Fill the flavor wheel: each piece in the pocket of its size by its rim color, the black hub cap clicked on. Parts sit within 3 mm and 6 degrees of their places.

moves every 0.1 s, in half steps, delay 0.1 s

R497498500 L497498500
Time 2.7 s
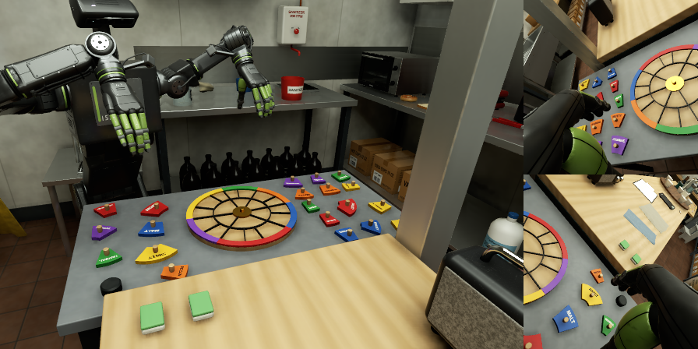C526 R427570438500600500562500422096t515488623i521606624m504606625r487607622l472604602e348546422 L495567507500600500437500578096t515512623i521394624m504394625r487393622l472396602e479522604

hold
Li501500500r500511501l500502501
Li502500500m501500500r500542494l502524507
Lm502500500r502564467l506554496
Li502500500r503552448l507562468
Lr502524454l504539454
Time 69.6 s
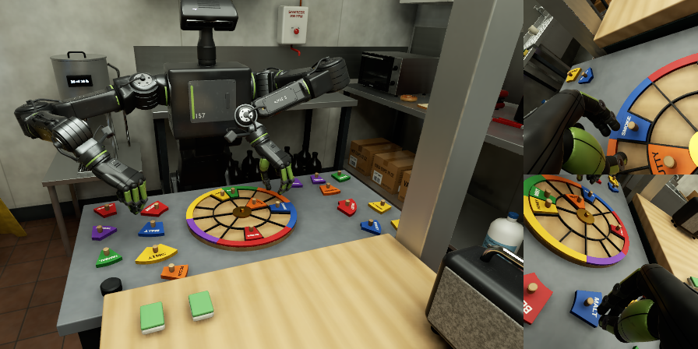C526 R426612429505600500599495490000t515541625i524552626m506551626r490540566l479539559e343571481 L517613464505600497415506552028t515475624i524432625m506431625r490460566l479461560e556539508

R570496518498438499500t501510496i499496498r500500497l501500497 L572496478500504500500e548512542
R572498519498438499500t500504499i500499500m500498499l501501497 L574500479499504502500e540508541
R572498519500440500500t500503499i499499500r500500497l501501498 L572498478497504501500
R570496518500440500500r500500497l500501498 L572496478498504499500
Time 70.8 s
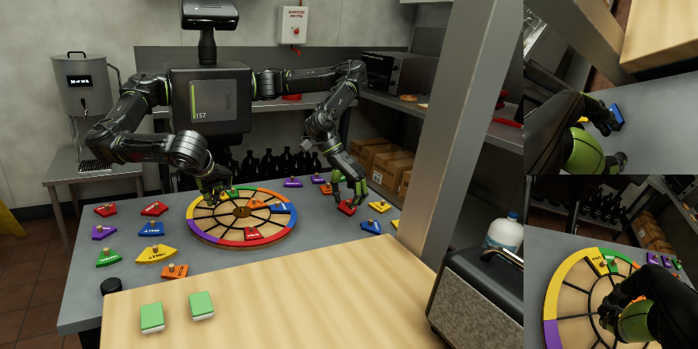C526 R473612440502600505528494596000t515542624i523552625m506551625r490541561l479540555e405577452 L565613448504600497420505560028t515475624i524432625m506431625r490460566l479461560e576543530

R543502512493462506500e580458504 L566498478498504499500
R524508509488476510500e554466505 L560496482500504500500
R511516506487488512500e535474504 L541498488
R502520505487498512500e518478503 L520498493
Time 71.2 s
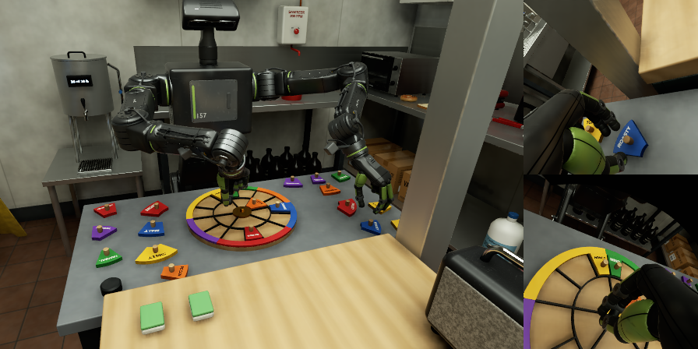C526 R481613442494600500502500600000t515542624i523552625m506551625r490541561l479540555e422568452 L580613443504600497422505563028t515475624i524432625m506431625r490460566l479461560e577544532

R497518501490502509500 L508498496
R497514501493500506500 L503498499
R499506502497500503500 L500498500498500499500
hold
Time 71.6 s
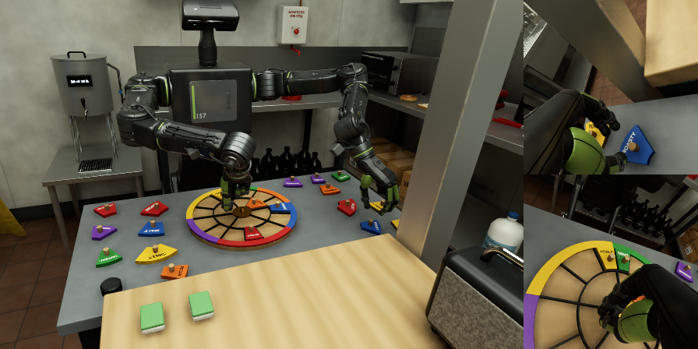C526 R481617442488599494502507600000t515542624i523552625m506551625r490541561l479540555e425565452 L582613442504600497422505563028t515475624i524432625m506431625r490460566l479461560e577545532

R497498503
hold
hold
hold
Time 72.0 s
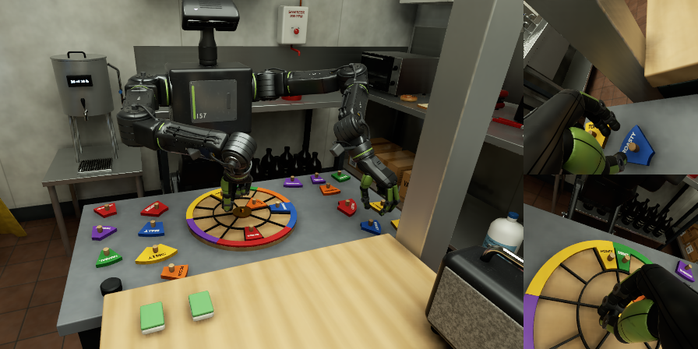C526 R481617442488599493502507600000t515542624i523552625m506551625r490541561l479540555e425565452 L582614442504600497422505563028t515475624i524432625m506431625r490460566l479461560e578545532

R496498500
R494498500 L496496500
R493498502
hold
hold
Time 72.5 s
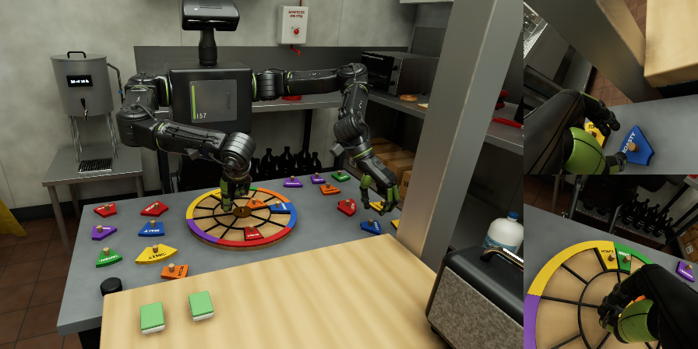C526 R481617442488599494502507600000t515542624i523552625m506551625r490541561l479540555e424565452 L582614442504600497422505563028t515475624i524432625m506431625r490460566l479461560e577545532

hold
R489484500498508499500t500503499i500499500m500499499 L503496503500504500500
R476470495499518497500t500496500i500505500m500505500r500500502l500500501 L511494504500506500500
R457476490498532493500t500487500i501511500m500513500r500499503l501498503 L526492505500510500500
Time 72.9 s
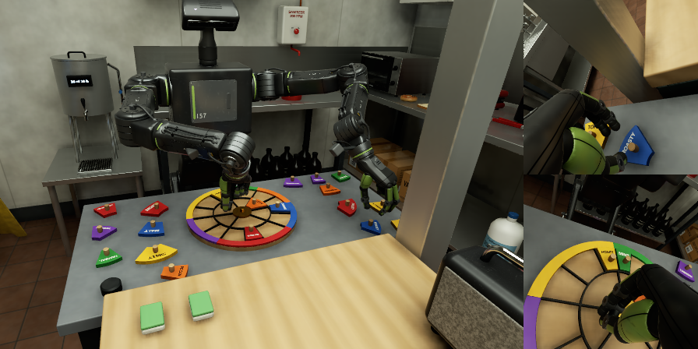C526 R480616442487599493504507600000t515542624i523552625m506551625r490541561l479540555e423565452 L582614442504600497423505564028t515475624i524432625m506431625r490460566l479461560e578545533

R440492488496546492500t500484500i502515500m500516500r500498504l500498503 L536494507500516500500
R430498487497556490500i500512500m500513500r500499503l500499503 L542498507500520500500
R427498485497560490500t500493500e378506507 L546498509500522500500
R427500485497560490500r500501501e380504517 L548498509500522500500
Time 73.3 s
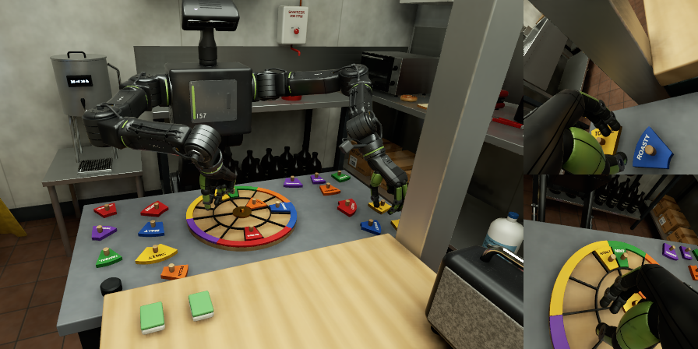C526 R469613439491599494536508593022t515528624i525565625m506566625r491539565l479539558e402565450 L590613443504600497431505572028t515475624i524432625m506431625r490460566l479461560e580547537

R427500483497560490500i500501500l500500501e386502525 L550496508498520499500
R427500483499560491500e391502534 L546498509498520499500
R427496485499560491500 L542496507498518499500
R427498485498560493500 L529498507500512500500
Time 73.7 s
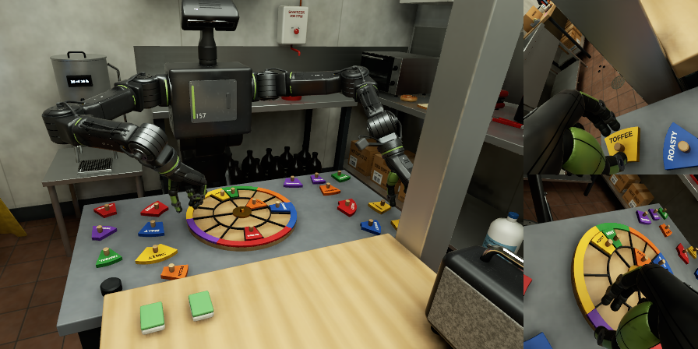C526 R451613435496600496578506562027t515526624i524568625m506568625r491540566l478539559e370566458 L602613445503600495445505583028t515475624i524432625m506431625r490460566l479461560e583549543

R427500483498560493500 L516500504500506500500
R429498484500560494500 L504500501500504500500
R427500483500560494500 L501500503
R429498484500560494500
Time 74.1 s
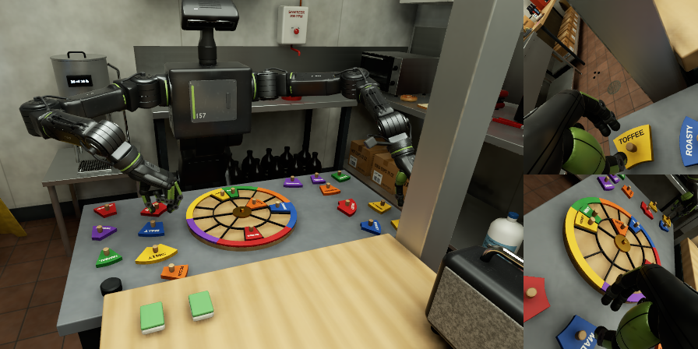C526 R438613432499600496596502527027t515526624i524568625m506568625r491540566l478539559e355565467 L605613445503600496449505586028t515475624i524432625m506431625r490460566l479461560e583550543

R428498486500560494500
R428498486500562494500
R429500484500562496500
R429500484501560496500
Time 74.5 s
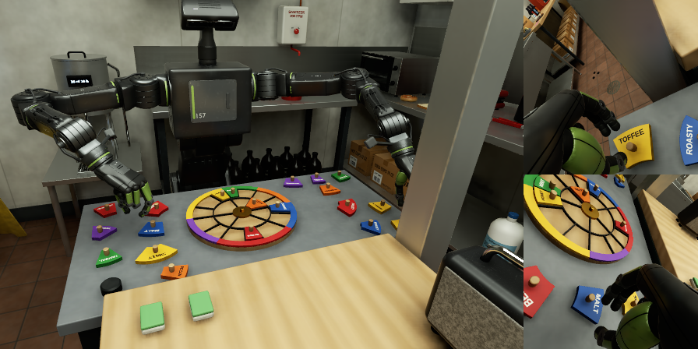C526 R422613428502600496598497480027t515526624i524568625m506568625r491540566l478539559e341563482 L606613445502600496449505586028t515475624i524432625m506431625r490460566l479461560e583550543

R429498484503560497500
R433498485503558497500
R440500488501552496500
R457500490501538498500
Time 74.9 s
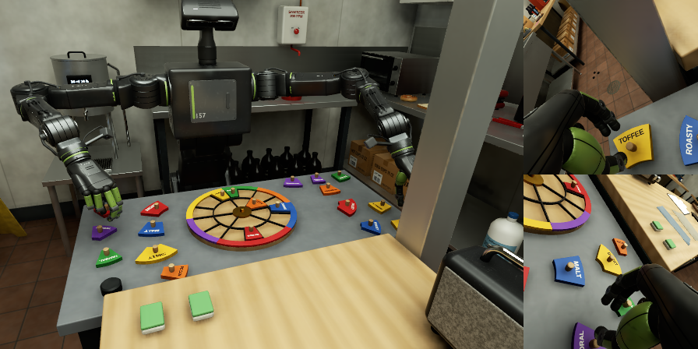C526 R405613424503600496576495436027t515526624i524568625m506568625r491540566l478539559e333560496 L606613445503600496449505586028t515475624i524432625m506431625r490460566l479461560e583550543

R476500495500522500500
R490500498500510500500
R494500500500504500500
hold
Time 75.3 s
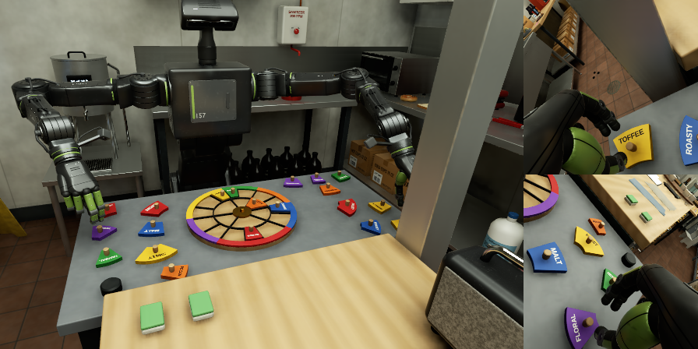C526 R400614423503600496566494425027t515526624i524568625m506568625r491540566l478539559e332559498 L606613445503600496449505586028t515475624i524432625m506431625r490460566l479461560e583550543

hold
hold
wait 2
R503498503 L501498503
hold
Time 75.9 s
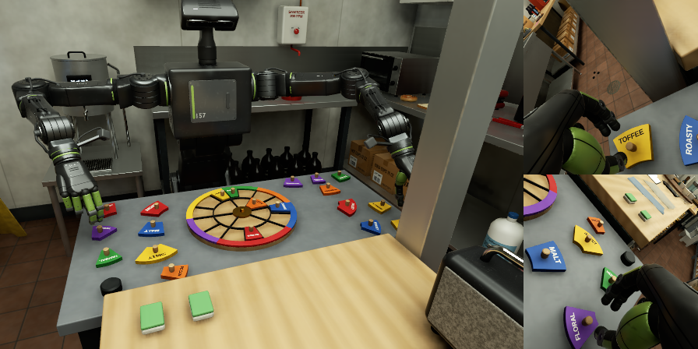C526 R400614423503600496566495425027t515526624i524568625m506568625r491540566l478539559e332559498 L606613445503600496449505586028t515475624i524432625m506431625r490460566l479461560e583550543

L501498503
hold
hold
L498516499t500495500i500505500m500505500
L495534496
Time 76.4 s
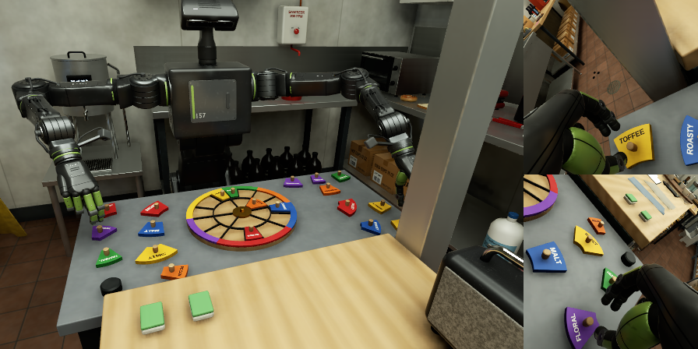C526 R400614423503600496566495425027t515526624i524568625m506568625r491540566l478539559e332559498 L606614445503600496449505586028t515475624i524432625m506431625r490460566l479461560e583550543

L495540496t500495500i500505500m500505500e496510488
L496534499t500496500i500505500m500505500e497508486
L500522500t500496500i500505500m500505500
L499514502t500496500i500505500m500505500
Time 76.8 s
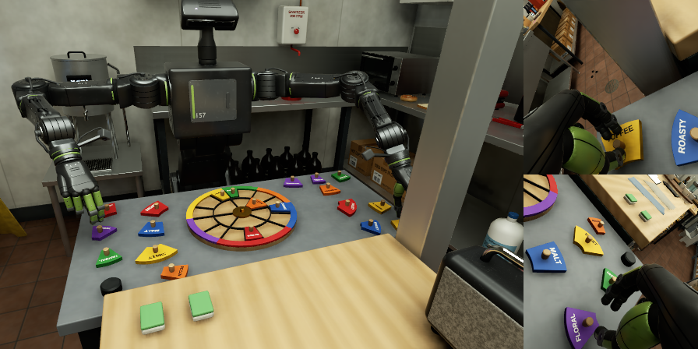C526 R400614423503600496566495425027t515526624i524568625m506568625r491540566l478539559e332559498 L605622444502600496449505586015t515468624i524439626m506438625r490460566l479461560e582553540

L499504502t500496500i500506500m500505500
Lt500495500i500506500m500505500
Lt500495500i500506500m500505500
Lt500499499i500502499m500501499
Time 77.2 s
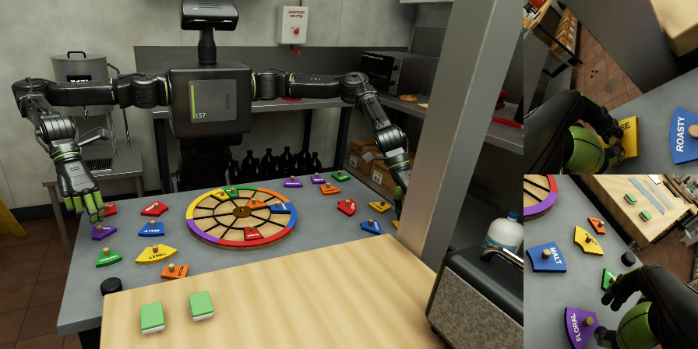C526 R400614423503600496566495425027t515526624i524568625m506568625r491540566l478539559e332559498 L605623444503600496449505586006t515465625i524445626m506444626r490460566l479461560e582553540

Lt500495498i499503498m500502498
Lt501490496i498504497m500504497r500500497l500500498
L499496502t501487496i498505498m500505498l501500497
L499482502m500505498r500500497
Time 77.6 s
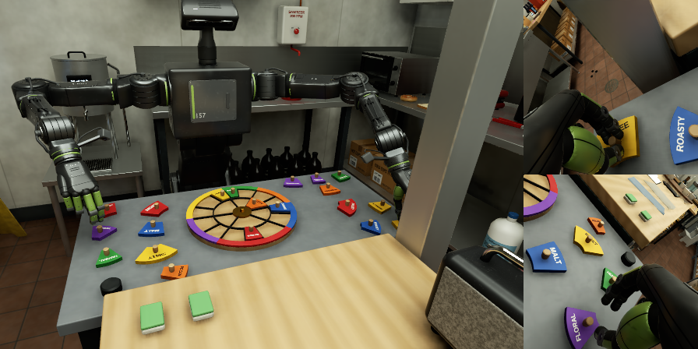C526 R400614423503600496566495425027t515526624i524568625m506568625r491540566l478539559e332559498 L605624444503600496449505586004t515464624i524446625m506444625r490460564l479461559e582554540

L497468503500502500500t501489497r500500497l501499497
L485460505500508500500t501490497i499507498
L466458506500516500500r500500497l500500498
L434458510500532500500r500499497l500500498
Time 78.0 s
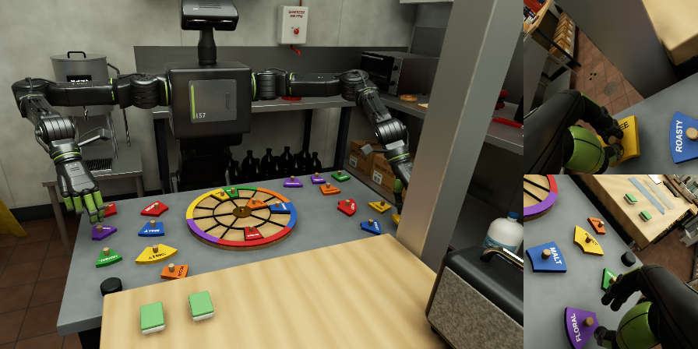C526 R400614423503600496566495425027t515526624i524568625m506568625r491540566l478539559e332559498 L603617445503600496452505588003t515463624i524445626m506444625r490460561l479460555e583552542

L405464513500548500500e507484533
L389478518500556500500i498505498r500499497l500499498e505488526
L380492517499560502500
L378498516499562502500
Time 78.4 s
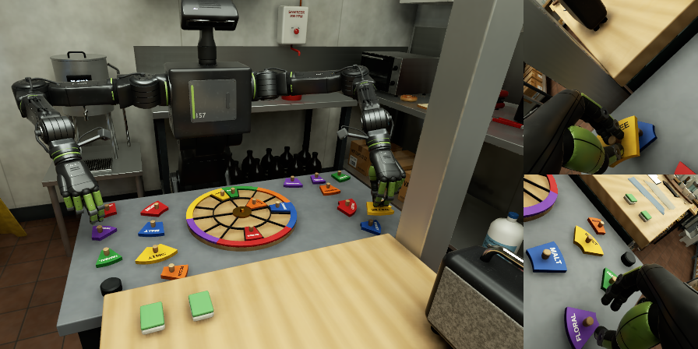C526 R400614423503600496566495425027t515526624i524568625m506568625r491540566l478539559e332559498 L582611447501600495486505599003t515463624i524446626m506444625r490459558l478460553e584549548

L378500516501562503500i499506498r500499499l500499499
L378500518501562503500
L376500517499562502500e494504476
L376498517500562500500r500499499l500499499e491504467
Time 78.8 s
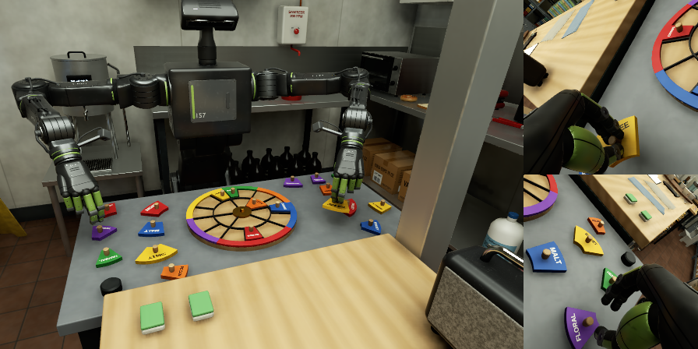C526 R400614423503600496566495425027t515526624i524568625m506568625r491540566l478539559e332559498 L555611451499600495532505594003t515463624i524446626m506444625r490458557l478459552e584551548

L378498516500562500500e488504459
L378498516501562503500
L378498518501560503500
L378498516499560502500
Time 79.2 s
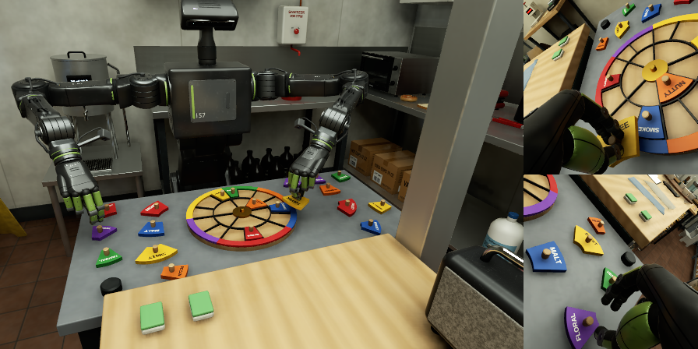C526 R400614423503600496566495425027t515526624i524568625m506568625r491540566l478539559e332559498 L528611454497600497572505570003t515463624i524446626m506444625r490457556l478458551e581551539

L380498517499560502500e466512432
L380498517500562500500e453510420
L380498517500562500500e447516420
L380500517499560502500e437516418
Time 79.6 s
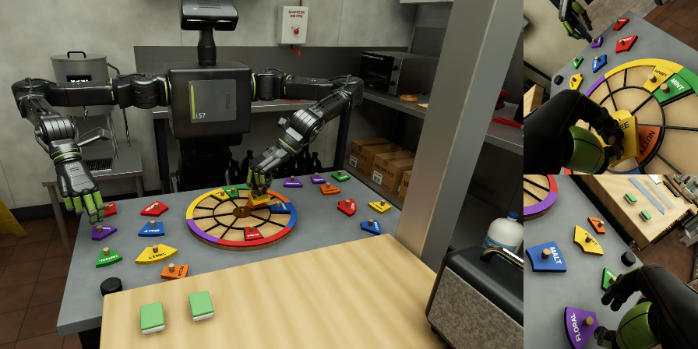C526 R400614423503600496566495425027t515526624i524568625m506568625r491540566l478539559e332559498 L501611457496600498595504530003t515463624i524446626m506444625r490457556l478458551e574554524

L380498517499558502500e426512419
L387498517500558500500e416514422
L398498515501552503500e416518432
L426502510503538510500
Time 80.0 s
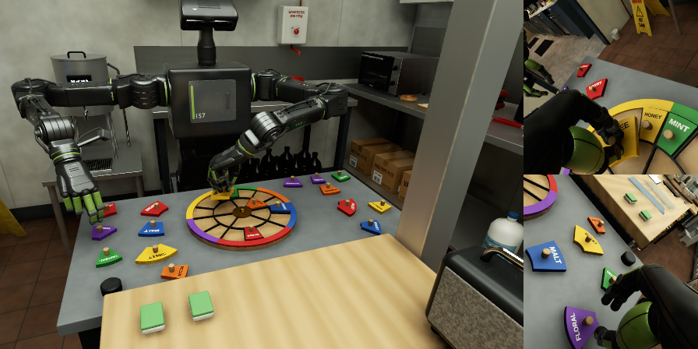C526 R400614423503600496566495425027t515526624i524568625m506568625r491540566l478539559e332560498 L473611461495600502598505482003t515463624i524446626m506444625r490457556l478458551e553558502

L457508507505522515500
L485516505506510517500
L501520503507502520500
L504518500505500515500
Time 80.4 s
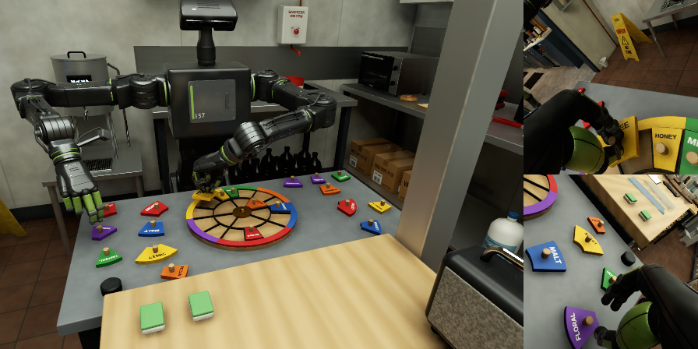C526 R400614423503600496566495425027t515526624i524568625m506568625r491540566l478539559e332559498 L466614461485599506594516471003t515463624i524446626m506444625r490457556l478458551e549564500

L502514501504500508500
L499506502
hold
hold
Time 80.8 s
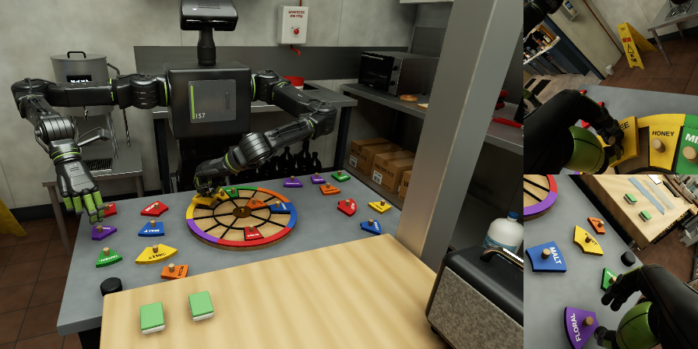C526 R400614423503600496566494425027t515526624i524568625m506568625r491540566l478539559e332559498 L466617461479597509593522472003t515463624i524446626m506444625r490457556l478458551e549570501

hold
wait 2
R502514505t500505500i500495500m500495500 L507500505499502502500
R504532508 L511502506499504504500
R505538510i500495500m500495500 L511504506
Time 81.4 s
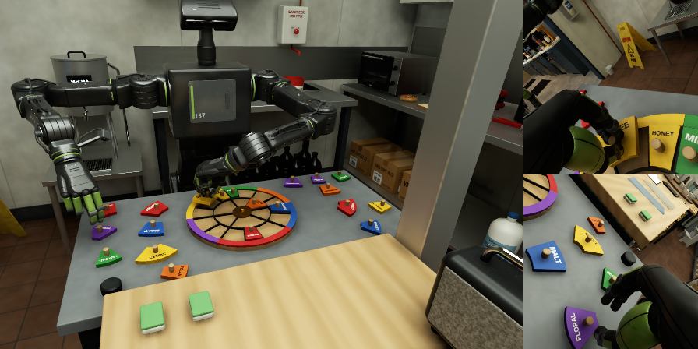C526 R400615423503600496566495425026t515526624i524567625m506568625r491540566l478539559e332560498 L467617461479597509593522471003t515463624i524446626m506444625r490457556l478458551e550570501

R504534508t500504500i500495500m500495500 L507504505497502501500
R502524505t500503500i500495500m500495500 L503506503
R501514503500502500500t500503500i500495500m500495500 L501508503
Rt500504500i500495500m500495500 L506506500
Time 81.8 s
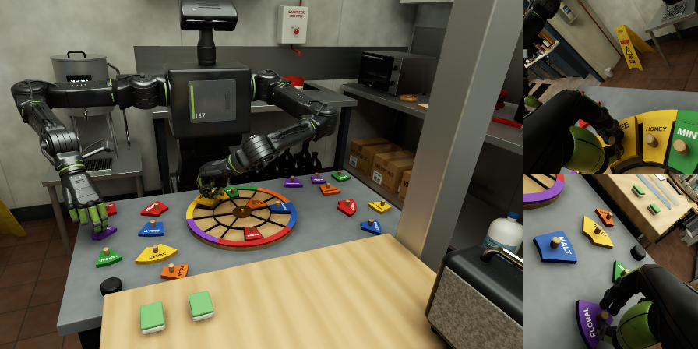C526 R401623424503600496566495425012t515532624i524560625m506560625r491540566l478539559e332560497 L468619462478597508592523470003t515463624i524446626m506444625r490457556l478458551e551572502

R501500503500500500500t500504500i500495500m500495500 L509502499
Rt500504500i500498500m500495500 L511498498
Rt500499500i499500500m500495500 L509498499
Rt500504499i499496499m500499499 L504502501494500487500e496478494
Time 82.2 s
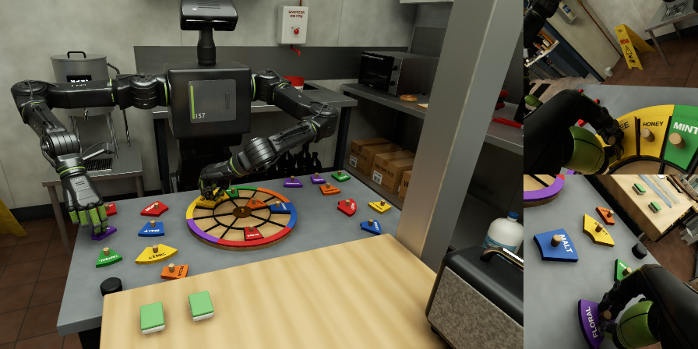C526 R401624424504600496565495424006t515534625i524557626m506555626r491540566l478539559e332560497 L470620461478597508592523470003t515463624i524446626m506444625r490457556l478458551e551572502

Rt501508497i499494498m500498498r500500498l501501498 L496506505489500477500
Rt501509497r500500497 L493506506489500479500t502491497m499507497
Rl501501497 L496506505493500485500
Ri498493498r500500497 L499502504
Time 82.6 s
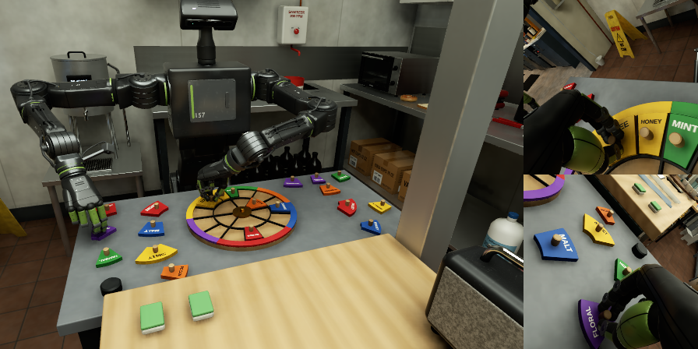C526 R400624424504600496565495424003t515536624i525556626m506553624r491540563l479540558e332560497 L469621462491600502594509468003t515462624i524446626m506443625r490457556l478458551e549566500

R502496501r499500497l500500498 L501500503499500497500i498507497m500508497
Rl500500498 L501500503
Rr500500497l500500498
R501494503 Lt501493498i498505498m500505498
